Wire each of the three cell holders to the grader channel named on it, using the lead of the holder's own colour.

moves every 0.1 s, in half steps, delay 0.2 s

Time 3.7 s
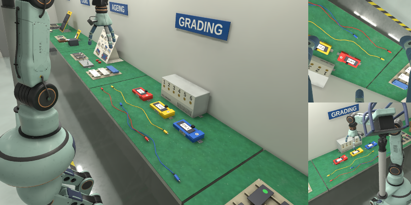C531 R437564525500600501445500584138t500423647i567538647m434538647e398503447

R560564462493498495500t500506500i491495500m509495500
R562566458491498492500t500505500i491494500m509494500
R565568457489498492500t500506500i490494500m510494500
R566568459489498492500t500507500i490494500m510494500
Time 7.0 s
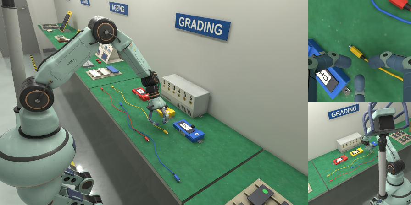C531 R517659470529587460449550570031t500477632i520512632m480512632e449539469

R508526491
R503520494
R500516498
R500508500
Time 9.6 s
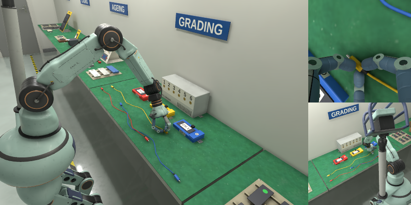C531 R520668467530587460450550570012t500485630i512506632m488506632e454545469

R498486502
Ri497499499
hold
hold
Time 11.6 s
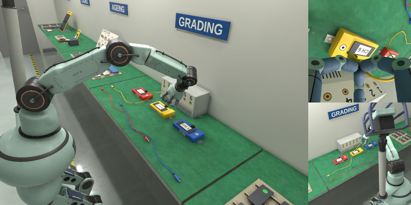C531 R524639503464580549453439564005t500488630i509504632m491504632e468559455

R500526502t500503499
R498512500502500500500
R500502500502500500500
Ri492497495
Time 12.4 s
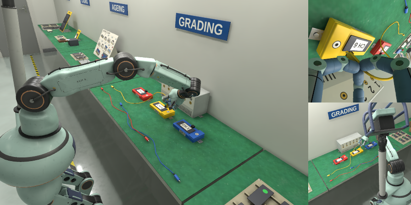C531 R525645508458569559459428556002t500491629i509503633m491503632e472571454

R509524497
R507522497502500498500
R502518498
R500514500
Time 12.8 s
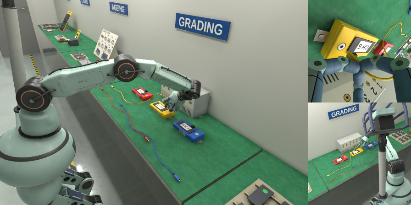C531 R526648508459569559458428555002t500491629i509503633m491503633e473574454

R500512500
R500510500496500497500
R500506500489500492500
R500504502482500489500t500501500
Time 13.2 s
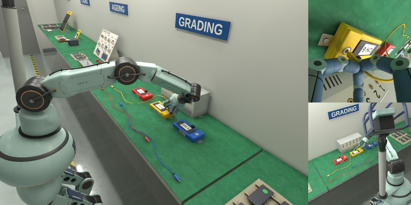C531 R526652507460569560458428555002t500491629i509503633m491503633e473576454

R500502502478500488500
R500504502478500488500i492497495
R500504500478500488500m508497495
R500504500478500486500
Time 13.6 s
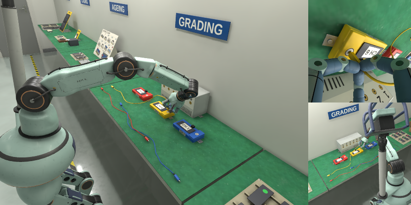C531 R527652507465578552453437562002t500492630i509503633m491503633e471570456

R500504502478500486500
R500506502480500488500
R500510500
R500512500
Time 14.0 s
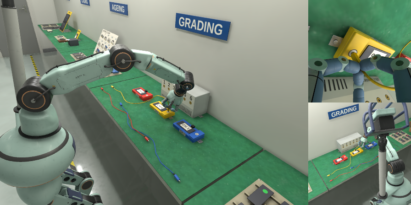C531 R527653507473588539448453571002t500492630i509503633m491503633e468563460

R500512498498500500500
R500512500
hold
hold
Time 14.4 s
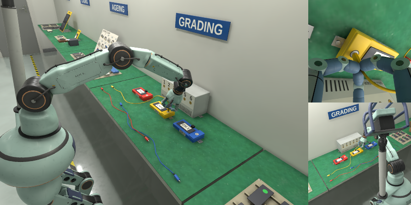C531 R527653507476591535447458573002t500492630i509503632m491503632e467562462

hold
R498514502t500504498i487495492m513495492
R498518502t500508495i482492486m518492486
R500522502500500500500t500509494i481491485m519492485
R500520502m519491485
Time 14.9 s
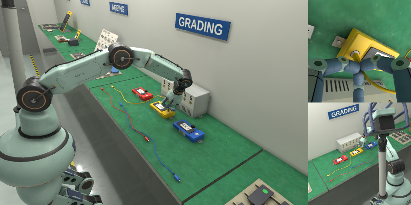C531 R527653507476591534447458573002t500492630i509503632m491503632e467562462

hold
hold
hold
R500508500
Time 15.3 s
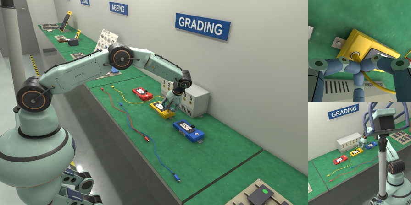C531 R527654507477591535446458573002t500493630i509504632m491504632e467562462

R500498500500500500500
R500498500
hold
Rt500509493i480491483m520491483
hold
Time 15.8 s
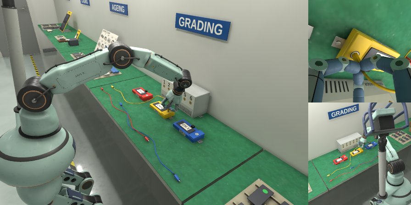C531 R527654507477591535446458573002t500492630i509503633m491503633e466562462

Rt500509494i481491484
Rt500503497i487495489m513495489
Rt500492502i501502496m500503496
Rt500485503i510508499m490508499
Rt500484503i512510500m488510500
R500498498t500490501i512509501m488509501
Ri506504501m494504501
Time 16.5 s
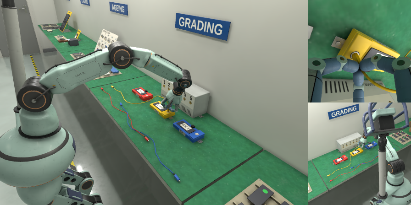C531 R527654507477591535446458573008t500486631i511504631m490505631e466562462

R500500500i502501501m498501501
R502498498
R508484489500502500500i499499500m501499500
R514466478500506500500
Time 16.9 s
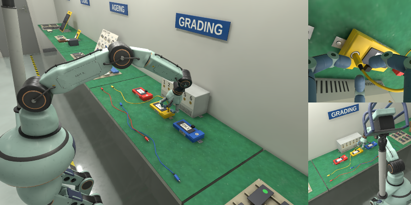C531 R527654507477591535446458573033t500476632i521513632m479512632e466561462

R522444467498518500500
R520428465496532499500
R491422492495542505500
R456430529494544513500
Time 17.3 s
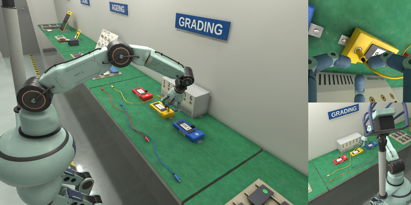C531 R530647503479591536451459577031t500476632i521512633m480512633e466558459

R435446556493546519500
R425462566492550523500
R421474569492552525500
R420478571491556527500
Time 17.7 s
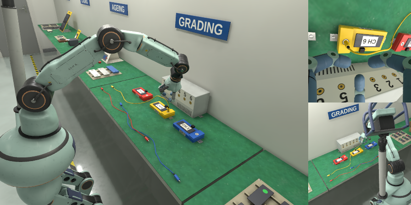C531 R523632507484591537482460590031t500476632i520512633m480512633e457543459

R420484573491560529500
R420488571491562529500
R420492571489564530500
R418494573488566532500
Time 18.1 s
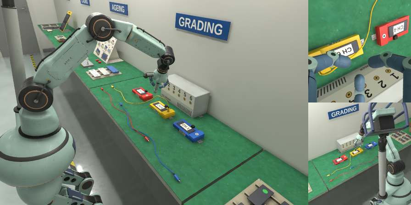C531 R505627522482590539528467590031t500476632i520512633m480512633e446533465

R420496573489566530500
R420498571489566530500
R418500573488568532500
R420502571490566533500
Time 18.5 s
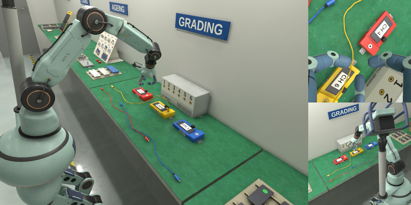C531 R488626538481590540573485567031t500476632i520512633m480512633e438528470

R418506573490566535500
R418510571488564534500
R418514571488564532500
R420518571488560532500
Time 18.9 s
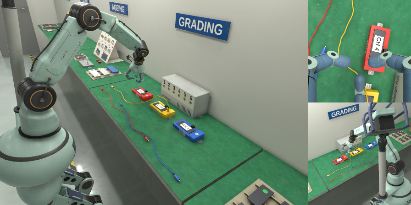C531 R470626553480588542597511524031t500476632i520512633m480512633e431526475

R423522568488556532500
R425530568489554530500
R425540568487552530500
R427546566487548528500
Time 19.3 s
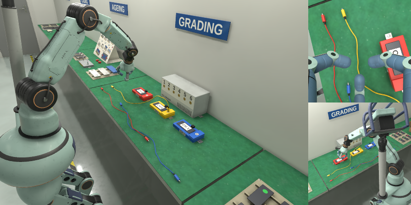C531 R453630569477587543591534478031t500476632i520512633m480512633e426527483

R430554563487544526500
R437558558488540524500
R449562550488534520500
R460566540491526517500
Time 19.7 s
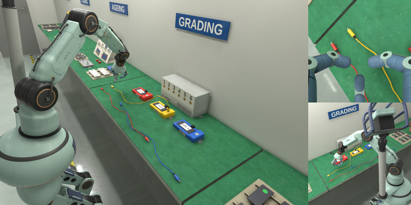C531 R436640583475587543568548444031t500476632i520512633m480512633e422535494

R475556524494514509500
R487544514495506505500
R497522508
R500506502
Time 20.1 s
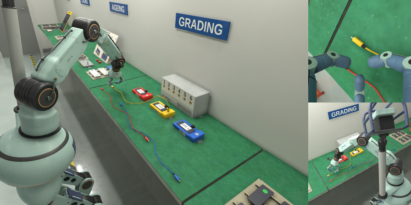C531 R427654592472587541550550429031t500476632i520512633m480512633e421545503

hold
hold
R498508510
R496516522
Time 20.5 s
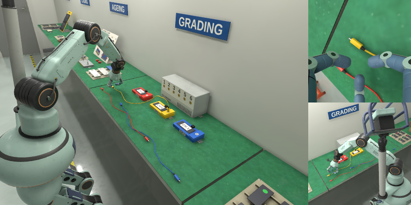C531 R427656593471587541549550428031t500476632i520512633m480512633e421547505

R493522529502498500500
R492526531
R493528527
R494528521
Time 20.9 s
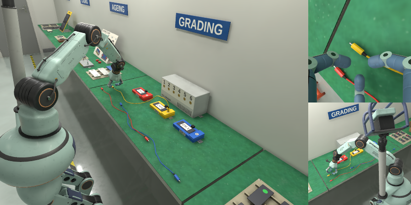C531 R426659597471587541550550429031t500476632i520512633m480512633e421551507

R494526513502498498500
R495522507
R498518502500500500500
R500512502
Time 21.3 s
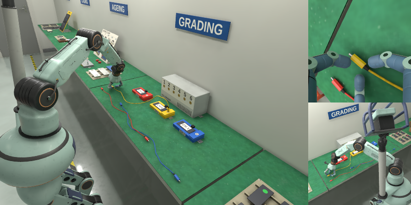C531 R425665601471586541550550430031t500476632i520512633m480512633e421558511

hold
Rm500502501
Ri500502502
Rm500503502
Rt500505501i497500502m504500502
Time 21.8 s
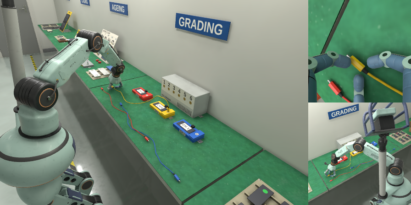C531 R424667602471587541550550430030t500476632i520510631m479510631e421560512

Rt500505500i496499501m504500501
R497510504t500505500m504499501
Rt500504500i496499501m505499501
Rt500503500i496499501m504499501
Rt500503500i496499501m504499501
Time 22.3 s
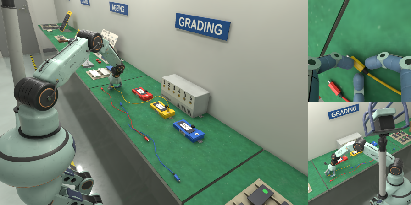C531 R424667602471587541550550430022t500481633i517509632m482509632e421560512

Rt500503500i496498500m505499500
Rt500503500i496498500m505498500
Rt500504501i496498500m501501500
Ri500501500
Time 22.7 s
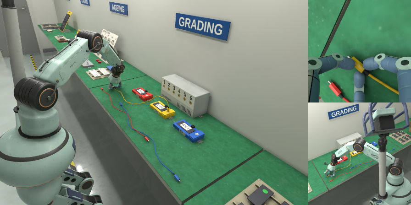C531 R424667602471586541550550430015t500483632i513507633m486507633e420560512

hold
Rt500502500
Rt500501499i496497498m504498498
Rt500503498i493496496m506496496
hold
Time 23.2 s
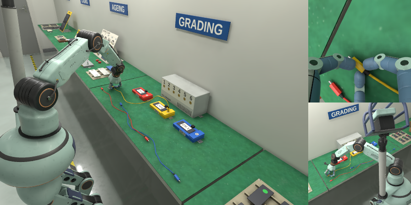C531 R424667602471586542550551430015t500484632i513508633m486508633e421560512

R500500500
R498492500
R500482500
R500478498
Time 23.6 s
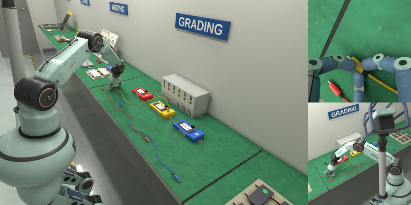C531 R424667602471586541550551430011t500486630i511505632m487506632e421560512

R500484498m506499497
hold
R500500500
hold
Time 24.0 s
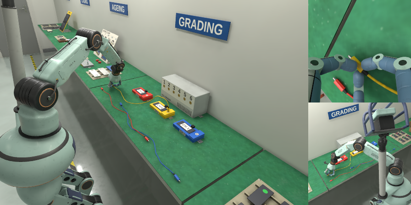C531 R424663602471586541550550430011t500487630i511505632m487506632e420557511

Ri493498496m507499496
R500494498t500503498i490496494m510497494
R502486498t500504498i489496493m511497493
R503480496
R503476494t500502499
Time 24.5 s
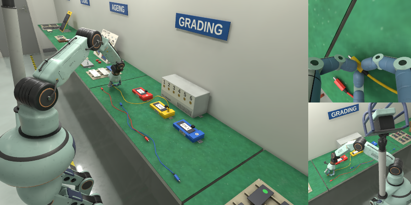C531 R424663602471586541550550430010t500487630i511505632m487506632e420557511

R505472495t500501500i488497492
R505472495t500500501
R503482496m512497493
hold
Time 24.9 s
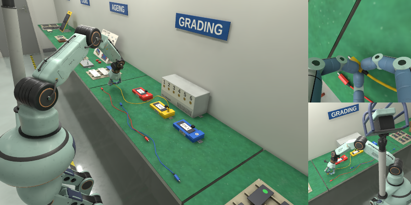C531 R425658601471586541550550430008t500490628i511504633m487505632e420553509

hold
Rm512497492
R500498500t500501500i486497490m514496491
R502492498t500502500i484496489m515496490
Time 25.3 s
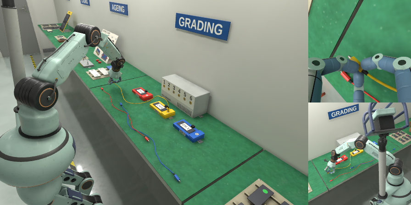C531 R425656600471586541550550430008t500490629i511504633m487505632e420552508

R503486496i484496488m515496489
R503484496
R503484496
R502490498i483496488m516496489
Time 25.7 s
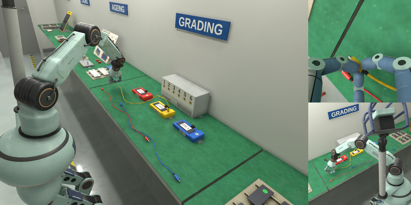C531 R426654600471586541550550430008t500490629i511504633m487506632e420551507

hold
Ri483497487
Rm516496488
R500502500t500500501i485498489m514497490
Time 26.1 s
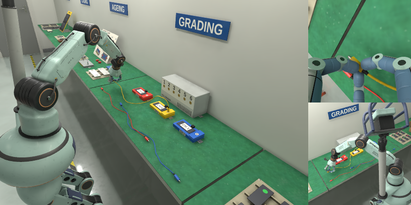C531 R426652600471586541550550430008t500490629i511505633m487506632e420549507

R495514503t500498502i486499491m512498492
R492530509500502500500t500497503i488499492m511499493
R492540513t500496504i489500493m510499494
R492542511t500496503i490500494
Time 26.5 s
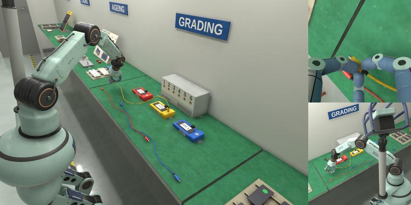C531 R425654600471586541550550430008t500489629i511505633m487506633e420550507

R495544505i491499495m508499495
R498540502t500499500i492499495
R500534500
R500524500i493499495m507500496
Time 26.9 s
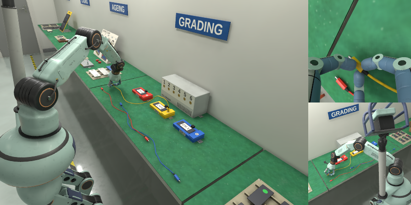C531 R424663602471586541550550429011t500485632i511505633m487506633e420556511

R500512500
hold
hold
Rt500502500i495498497m505497497
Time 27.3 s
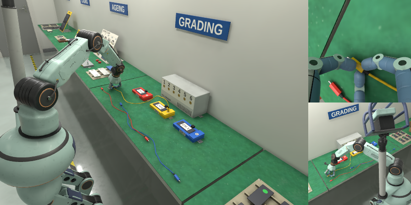C531 R424667602471586542550550429012t500485631i511506633m487507633e420559512

Rt500501500m504498497
Rt500498501i500501498m501500498
Rt500495502i505504500m496503500
Rt500493502i507505500m495504500
Ri507505501m495504501
Rt500496502i506505501m495504501
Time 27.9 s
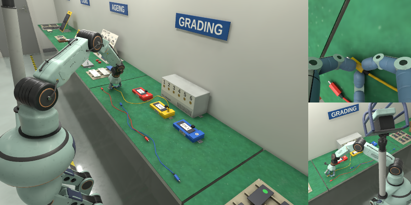C531 R424667602471586542550550429014t500484631i513506632m486507632e420560512

Rt500499500
Ri504504501m496504501
R500504500i504504502m496504502
R500506500
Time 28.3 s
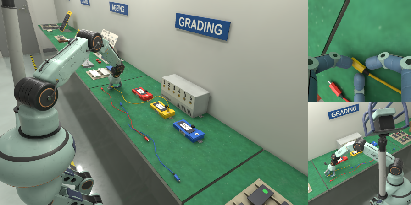C531 R424667602471586541550550429025t500479632i518510631m482510631e420559512

R500508500
Rm497503503
Ri504504503m497504503
Rm497504504
Ri504504504
R500508500500496500500t500505500i498500502m502500502
R498510498500490500500i497499502m503499502
R498510498500488500500i497499501m504499501
Rt500504501i496499501m505499501
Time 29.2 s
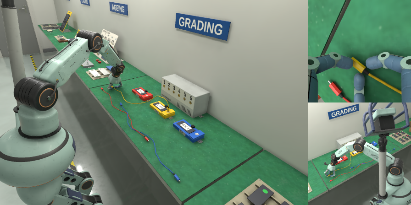C531 R424667602471587541551550430023t500481632i518509632m482509632e420560512

Rt500503501i496499500m505499500
Ri496498500m505499500
Rt500503501i496498500m505498500
Ri496498500m500500499
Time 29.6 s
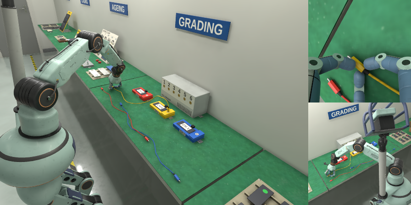C531 R424667602469586540554550433015t500484632i514508633m487507633e421561512

Rt500503501i500501500
Rt500504501m500501499
hold
hold
Rt500504501
